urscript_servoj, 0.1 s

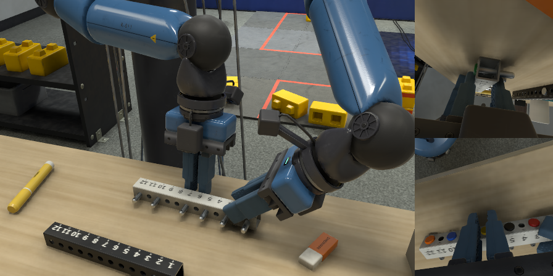R joints -33 -5 95 -10 -88 75, 383 -67 19, 12 -12 -99, 67 74 -1, 13. L joints -14 34 29 41 -90 52, 456 -27 30, -49 -56 -67, 75 -66 0, 25. Torso joints 773. Camera 895 -204 427, -82 25 -52, 31 95 -3
servoj([-0.5675, -0.0792, 1.6589, -0.1662, -1.5401, 1.3055]) # right
rq_move(221) # right
servoj([-0.2371, 0.5910, 0.5068, 0.7225, -1.5727, 0.9094]) # left
rq_move(187) # left
set_torso([0.773])

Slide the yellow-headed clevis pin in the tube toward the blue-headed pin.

servoj([-0.6142, -0.0909, 1.6698, -0.1682, -1.5463, 1.3512]) # right
rq_move(255) # right
servoj([-0.2373, 0.5888, 0.5133, 0.7211, -1.5783, 0.9101]) # left
rq_move(255) # left
